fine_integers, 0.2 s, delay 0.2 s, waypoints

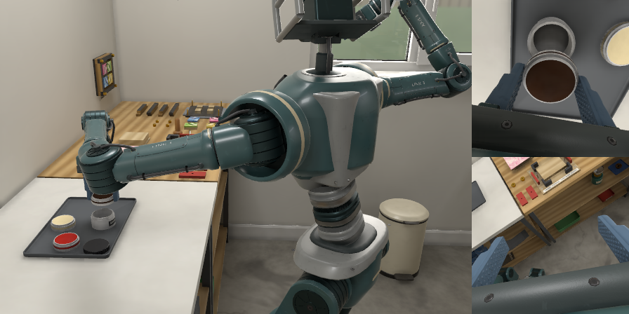R 181 -442 470, 72 19 -67, 20 -98 -6, 110. L 544 235 78, 1 1 -100, 86 51 1, 62. Base. Camera -408 942 633, 54 -76 -36, -81 -59 1
18144,-44238,47022,-27376,-2371,-12148,11000,54382,23482,7791,15484,27333,157,6166,0,0,0

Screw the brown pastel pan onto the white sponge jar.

18194,-44269,46979,-27381,-2366,-12143,11000,53605,24132,7469,14781,27851,61,5176,-14,1,1
